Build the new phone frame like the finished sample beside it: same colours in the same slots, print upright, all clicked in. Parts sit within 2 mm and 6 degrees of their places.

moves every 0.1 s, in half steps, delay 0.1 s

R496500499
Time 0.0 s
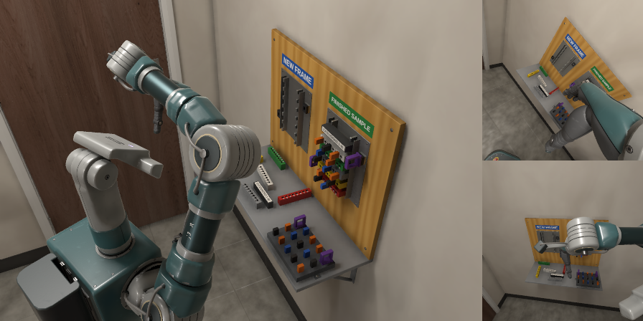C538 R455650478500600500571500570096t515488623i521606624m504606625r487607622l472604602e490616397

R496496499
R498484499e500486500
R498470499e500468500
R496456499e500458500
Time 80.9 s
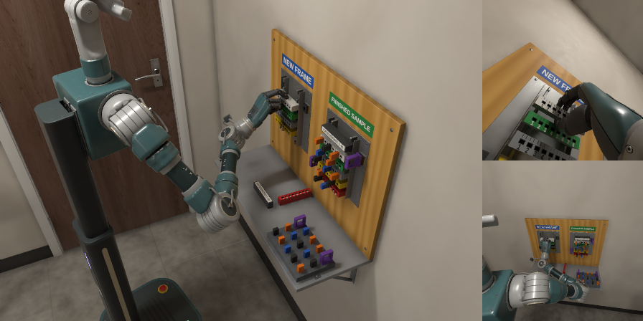C538 R533692569591508540508400502013t516533624i526561625m507561624r490543557l479541552e477722467

R501500504i494474488l500501499
Rm501478488
R507500502
R510500506
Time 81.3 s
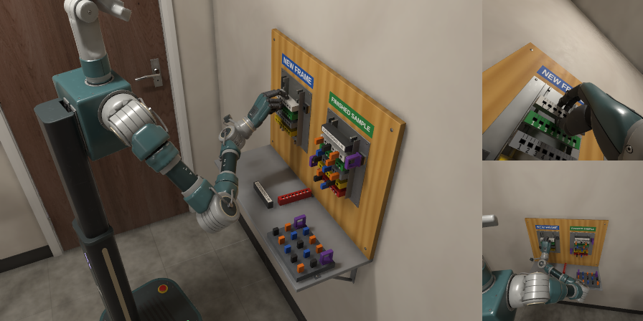C538 R533692569591508540507400502013t515533624i524561625m506561624r490543556l478542551e477722467

R513500509m497479489
R517500510
R521502511
R523502511t507547471i495477489
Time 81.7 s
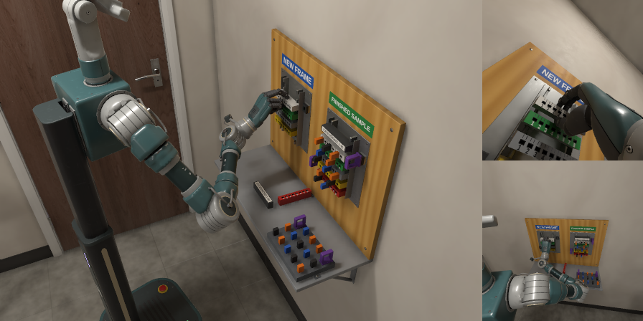C538 R533692569591508540508400502013t515532624i525560625m506561624r490543556l478542551e478722468

R526502512
R526502512
hold
hold
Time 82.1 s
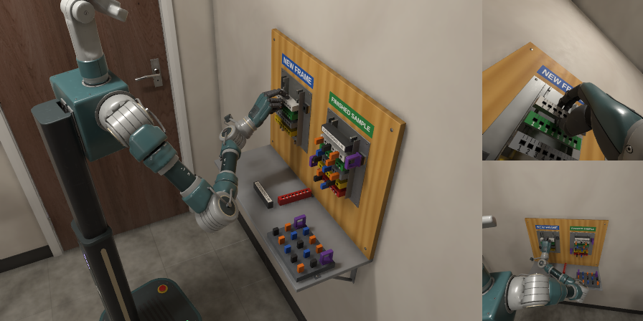C538 R533692570591508540508400502013t515532624i523560625m505560624r490543556l478542551e478722468

hold
R514502507
R505502503
R498500499
R491500498
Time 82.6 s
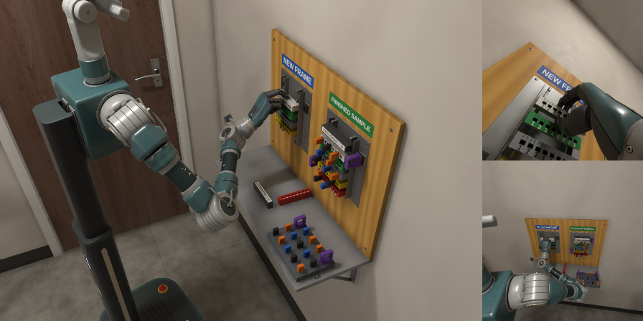C538 R533692570591508540508400502013t515532624i523560625m505561624r490543556l478542551e478722468

hold
R494500499
hold
hold
Rt503526490i498487496m500488495
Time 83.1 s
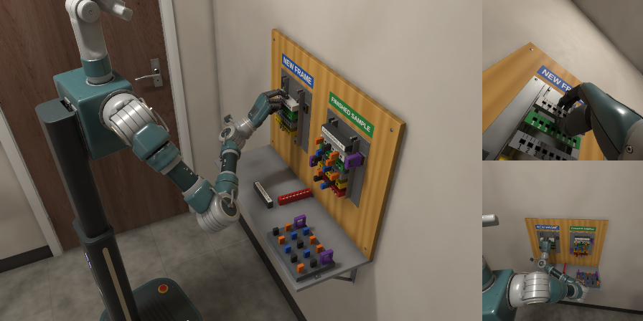C538 R533692569591508540507400502013t515533624i524561625m505561624r490543556l478542551e477723467

R496498501t500499500i500499500m500499500
R496496501i500501500m500501500
R494496499i500500499m500499500
R485498495m500500499
R471498489500500502500t500500499i500501500m500501500
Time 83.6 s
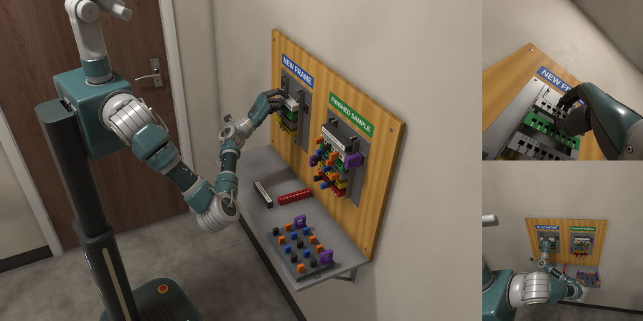C538 R533692569591508540508400503016t515531625i524562625m506562625r490543556l478542551e477723467

R458504481496500511500t500492499i500508500m500508499r500499502l500499501
R455510476491498523500t500489499i500512500m500512500r500499504l500498504e490494467
R463524474487498530500t500492500i500508500m500509500l501497504e494488465
R475538473486498534500t500498501i500502501m501502501r500499506l501498505e493486463
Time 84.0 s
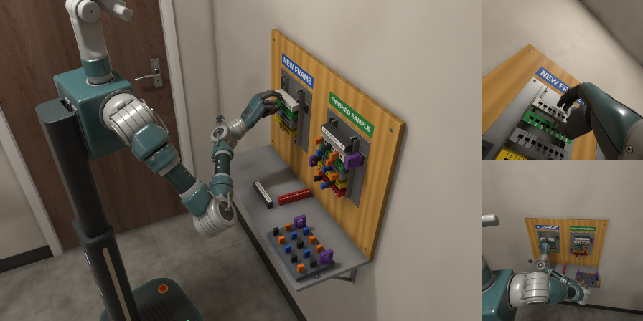C538 R526693566590517540516401505029t515525624i524569625m506569624r490542558l478541552e475723463

R481548474484500537500l500500503e493484463
R483552473484500537500r500499505l500500503
R485556471484500535500m500499500r500500502
R487556470484500535500r500500502l500500502
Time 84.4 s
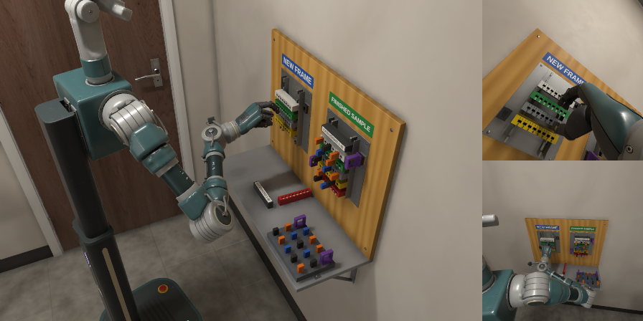C538 R522706559580547537544412518034t515522625i524571626m507571625r490540565l478539558e473719454

R489556472482500535500
R492556473482500537500e510472473
R492556475484500537500l501500501e512468474
R494554475484500535500
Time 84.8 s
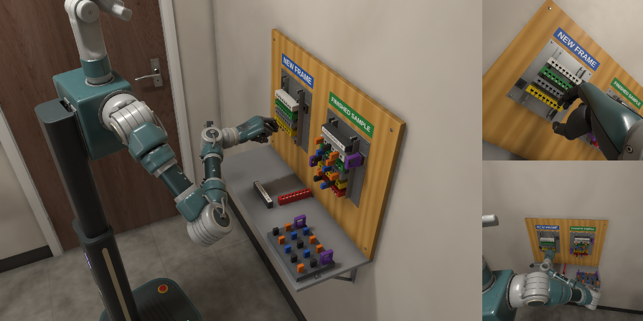C538 R520718553567568530563427527033t515523625i524571626m506571625r490540566l478539559e473715449

R492552475482500535500
R492550475482500537500
R494548477484502537500
R494548477484502535500
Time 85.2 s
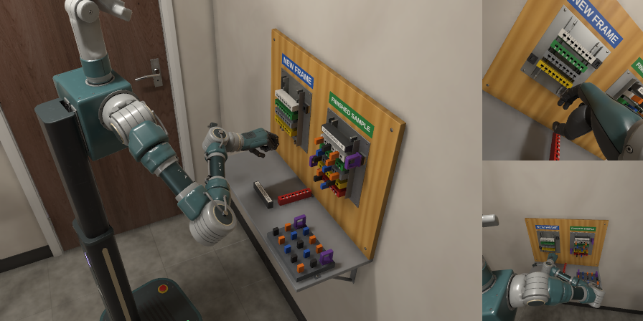C538 R518730548546586521579450535033t515522625i524571626m506571625r490540566l479539560e476710446

R495548479482500535500
R493546481484500537500
R493546481484502537500
R495546481484502537500
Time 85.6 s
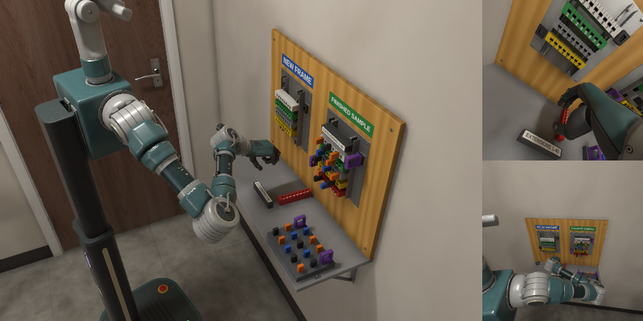C538 R516741542521597509589477539033t515522625i524571626m506571625r490540566l479539560e478707445

R496544482484500537500
R496542482484500535500
R497538486487500532500
R495532489490502527500
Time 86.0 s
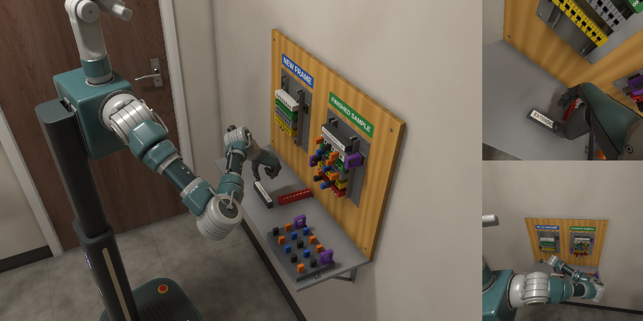C538 R515751538495600498592506539033t515522625i524571626m506571625r490540566l479539560e480706447

R496522493493502520500
R497516495493500514500
R499510496496500507500
R498506499497500503500e506494501
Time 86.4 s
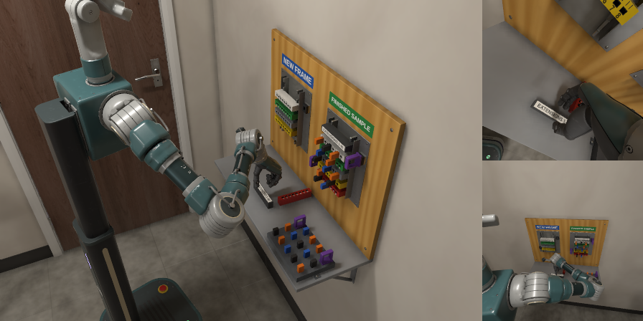C538 R514756536478597492590523537033t515522625i524571626m506571625r490540566l479539560e481707450

hold
R498498500500500500500
R498498500
hold
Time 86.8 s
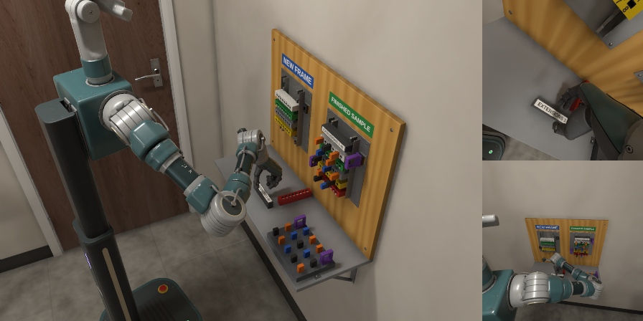C538 R514757535477597490589525537033t515522625i524571626m506571625r490540566l479539560e482706450

hold
R496508501
R496520501
R496526499
R496526499
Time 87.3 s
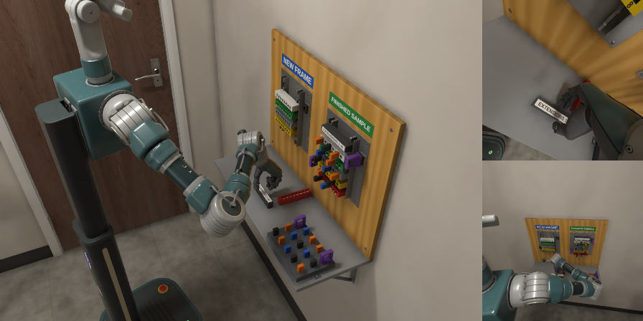C538 R514759535477597490589525537033t515522625i524571626m506571625r490540566l479539560e482707450

R496524501
R499520502
R498512500
hold
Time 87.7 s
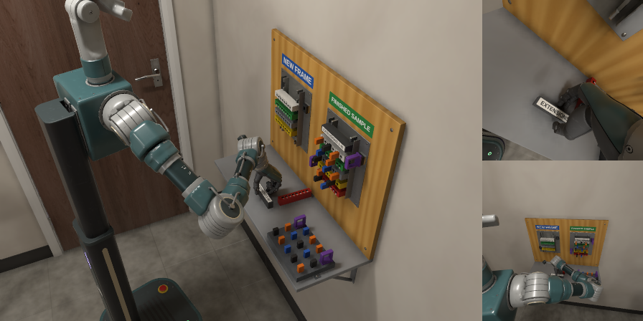C538 R514764535477597490589525537033t515522625i524571626m506571625r490540566l479539560e480709450

hold
Rt500504500i500496500m500497500
Rt500506500i500493500m500495500
Rt500506500m500495500
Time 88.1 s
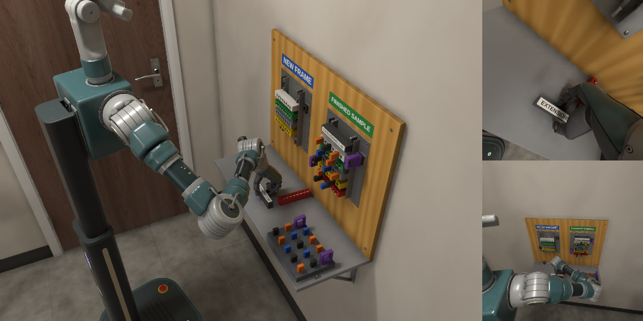C538 R514765535477597490589525537030t515524625i524569626m506570625r490540566l479539560e480709450

Rt500506500i500493500m500495500
Rt500505500i500493500m500495500
Rt500500499i500493500m500495500
Rt500500499i500499499m500495500
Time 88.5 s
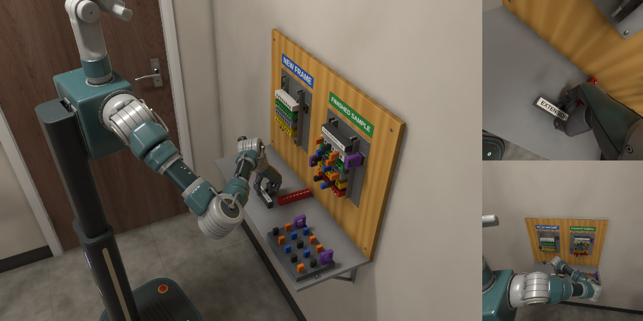C538 R514765535477597490589525537019t515529625i524562627m506563625r490540566l479539560e480709450

Rm500494500
Ri499496499m500499500
Rt501507499i499493499m500498499r500500499l500500499
Rt501512497i499492498m500497497r500500497l500500497
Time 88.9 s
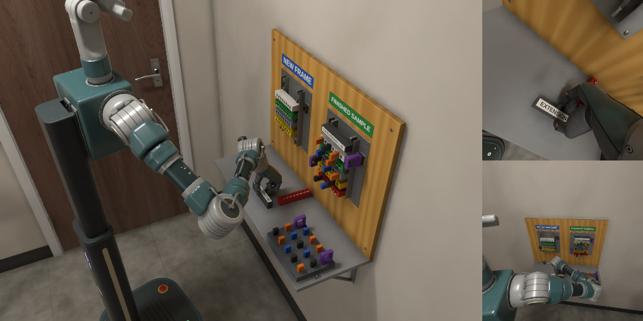C538 R514765535477597490589525537018t515527625i524560626m507561626r490540566l479539560e480709450

Rt501514497i499492498m499495497
Rr500500497l501500497
Rr500500497l501500498
Rm500495498l501500498
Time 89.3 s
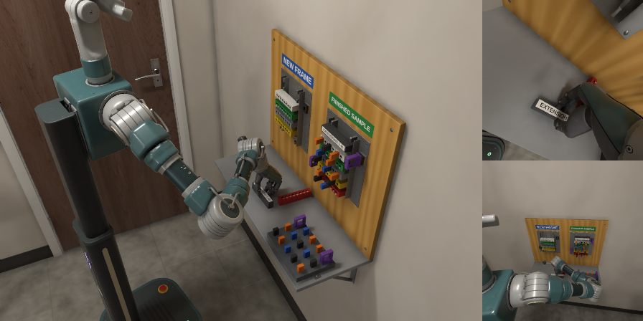C538 R514765535477597490589525537016t514528624i524559626m506560625r491540563l479539556e480709450

Ri498492497r500500497l500500498
hold
R496498501r499500497l500500498
R496490501501500498500
R496480501502500493500
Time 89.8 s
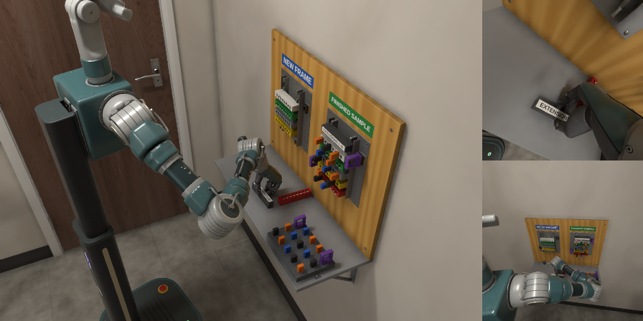C538 R514765535477597490589525537016t514528624i524559626m506560625r490540559l479540554e480709450

R497476503505502485500t503513497r500501498l500501499
R495474505509502475500
R494468508511500469500
R496462507512500464500r500502499l500501499
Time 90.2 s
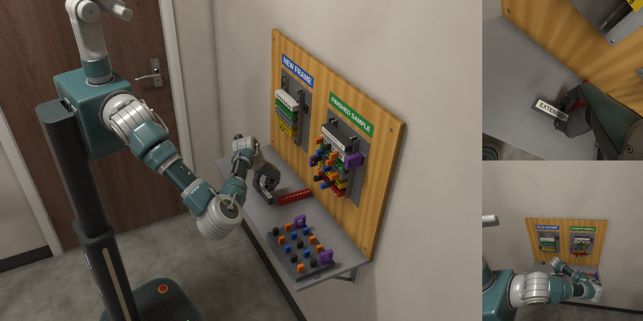C538 R514761536487599494592514537016t515529625i524559626m506560625r490541557l478540552e479708448

R496460511512500462500
R497458515512500462500
R500452516512500464500
R500448518512500464500
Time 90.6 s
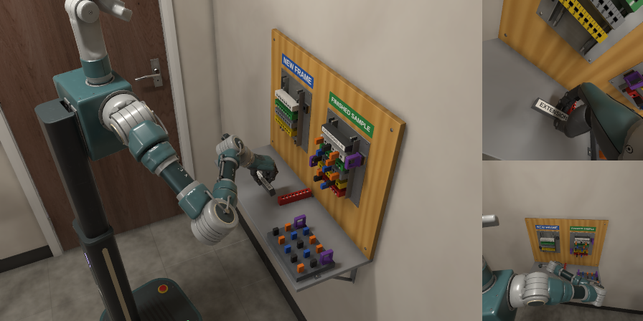C538 R515753538514599503592486537016t515529625i524559626m506560625r490542556l478541551e476708445

R501444520512500462500
R501442522512500462500
R503438522512500464500e497508505
R504436524512500464500e500508508
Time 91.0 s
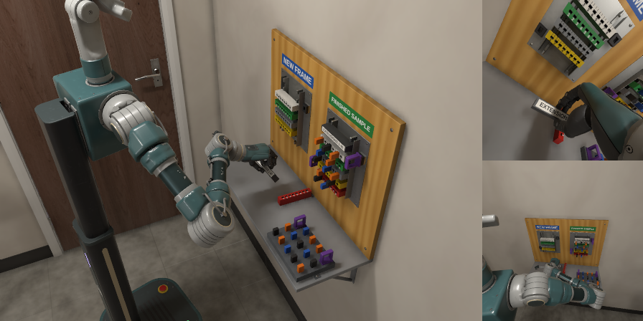C538 R517740543540591511584459535016t515529625i524559626m506560625r490542556l478541551e474711445

R504430526512498464500
R503426528512498464500
R501424531514498464500
R501422531514498462500
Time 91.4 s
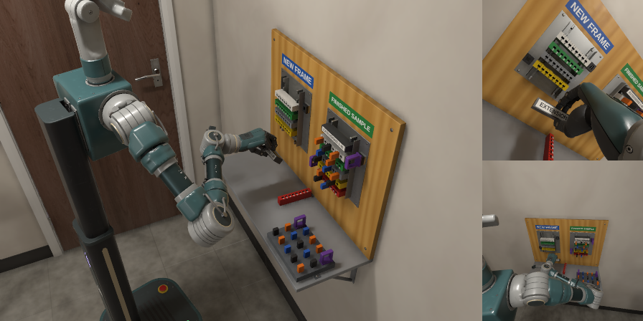C538 R519725548562576519570436531016t515529625i524559626m506560625r490542556l478541551e474714448

R501418531514498464500e509510522
R499416531514498464500e514506525
R500416533516496463500
R500416535516496463500
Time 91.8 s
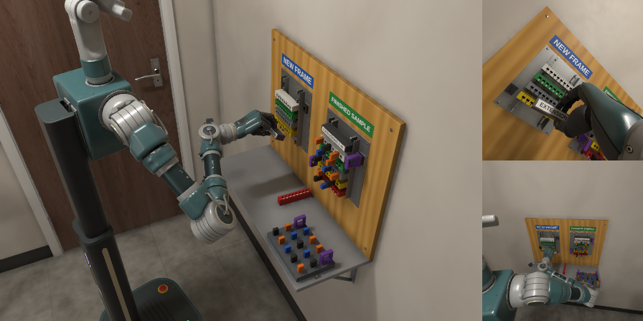C538 R521707555579555527550417524016t515529625i524559626m506560625r490542556l478541551e475717454

R504418534516496465500
R506424534517496467500e518502531
R513440530516496473500
R519460526513496478500
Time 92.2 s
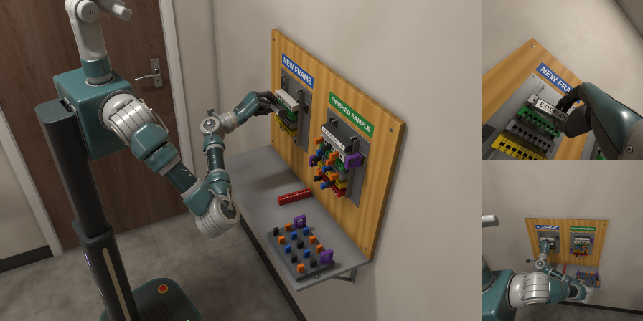C538 R522689562589530534527405514016t515529625i524559626m506560625r490542556l478541551e478719461

R521478520511496485500
R520490514508498490500t501512497i499491497m500496499
R514496507
R507498504
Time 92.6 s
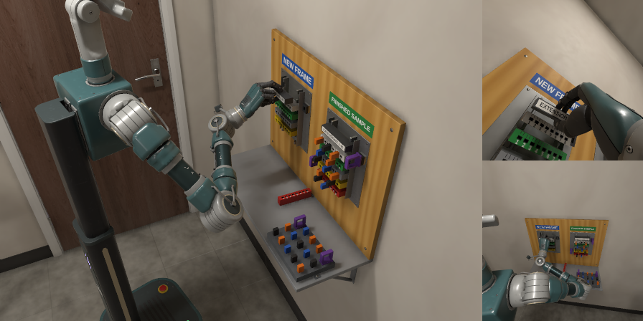C538 R527683567591516538515401507016t515529625i524559626m506560625r490542556l478541551e480719466

hold
R498500500
hold
hold
hold
